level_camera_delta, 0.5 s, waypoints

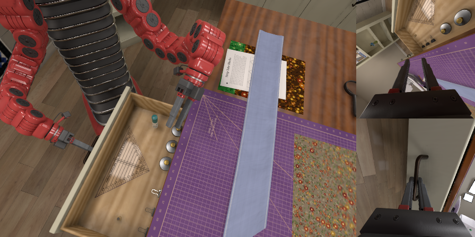R -287 799 220, 75 62 -24, 59 -78 -18, 11. L 28 564 245, -37 59 -72, 67 70 24, 32. Camera 848, 6 90 42, 100 -7 0

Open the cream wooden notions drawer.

R452505515501500502489 L388563523511516498500
